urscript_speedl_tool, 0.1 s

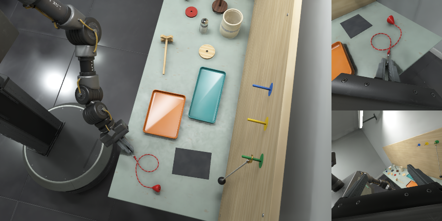R -434 492 71, 64 7 77, 72 29 -63, 110. L -182 1221 261, 55 65 -53, -81 28 -51, 9. Camera 2000, -2 94 33, 100 3 0

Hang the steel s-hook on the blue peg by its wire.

speedl(in_tool([0.000, 0.000, 0.000, 0.00, 0.00, 0.00]), a=5) # right
rq_move(0) # right
speedl(in_tool([0.000, 0.000, 0.000, 0.00, 0.00, 0.00]), a=5) # left
rq_move(159) # left
